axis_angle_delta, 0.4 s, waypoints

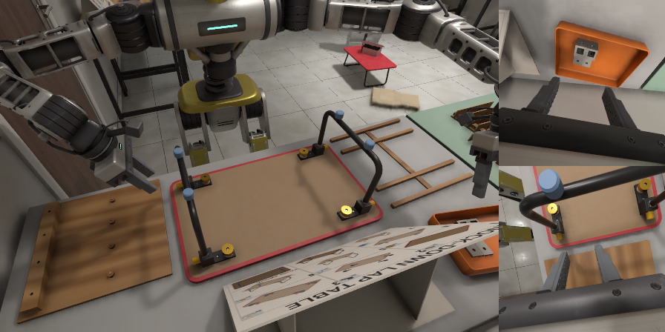R 368 -239 140, -3 43 -90, 100 6 0, 40. L 608 451 148, 44 -6 -90, 13 99 0, 68. Base. Camera 813 -124 591, -67 17 -72, 27 96 -2

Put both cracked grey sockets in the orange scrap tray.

right position: 0.0 0.0 0.0
left position: 0.0 0.0 0.4; rotation: -0.81 0.58 0.02 0.1
